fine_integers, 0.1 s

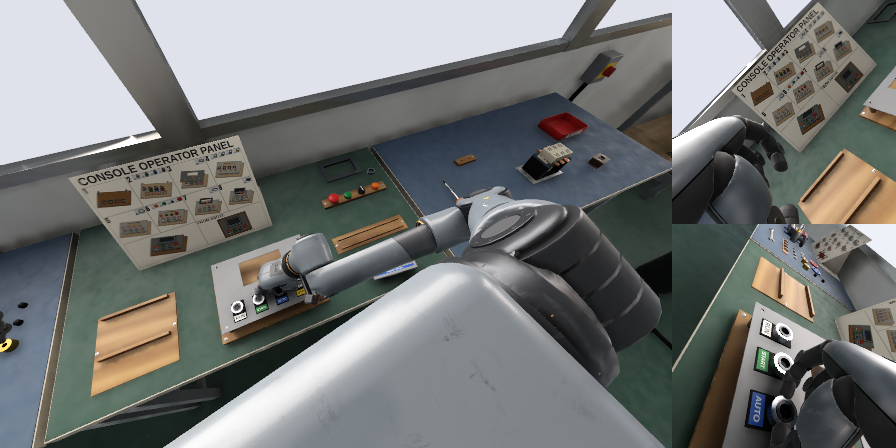R 369 -20 55, 1 0 -100, 50 86 1, 12, tips 18 26 107, 26 65 109, 6 44 71, -13 40 63. L 420 394 290, 0 0 -100, -91 42 0, 19, tips 18 -21 108, 26 -70 109, 6 -44 75, -13 -40 67. Base. Head -33 57. Camera 110 -37 715, 45 -29 -84, -54 -84 0
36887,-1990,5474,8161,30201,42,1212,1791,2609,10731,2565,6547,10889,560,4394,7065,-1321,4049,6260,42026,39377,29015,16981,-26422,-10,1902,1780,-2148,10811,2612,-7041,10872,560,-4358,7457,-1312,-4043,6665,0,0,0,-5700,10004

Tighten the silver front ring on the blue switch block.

36869,-2044,5543,8068,30245,84,0,1936,4536,9924,2415,4694,9886,560,4400,6840,-1320,4056,6046,41946,39325,29090,16983,-26429,-10,1947,1832,-2159,10811,2618,-7028,10866,560,-4397,7427,-1316,-4043,6675,8,-5,4,-5686,10002
